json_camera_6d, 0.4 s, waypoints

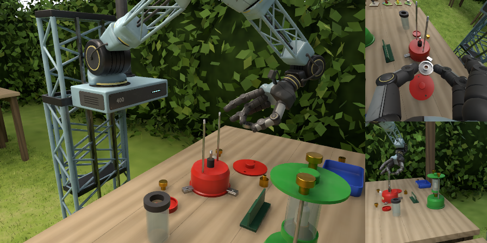R 220 3 826, -73 68 -13, -47 -35 81, 33, tips 0 -29 175, 30 94 176, 0 27 177, -30 101 174. Camera 426, 0 -95 -31
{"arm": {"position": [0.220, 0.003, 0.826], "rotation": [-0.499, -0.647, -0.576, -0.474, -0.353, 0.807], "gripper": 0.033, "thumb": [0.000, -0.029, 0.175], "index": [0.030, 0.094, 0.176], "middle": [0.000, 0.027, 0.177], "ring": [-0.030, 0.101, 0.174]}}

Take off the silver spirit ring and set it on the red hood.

{"arm": {"position": [0.240, 0.085, 0.868], "rotation": [-0.499, -0.639, -0.585, -0.478, -0.361, 0.801], "gripper": 0.018, "thumb": [0.000, -0.021, 0.173], "index": [0.030, 0.094, 0.176], "middle": [0.000, 0.014, 0.174], "ring": [-0.030, 0.097, 0.176]}}
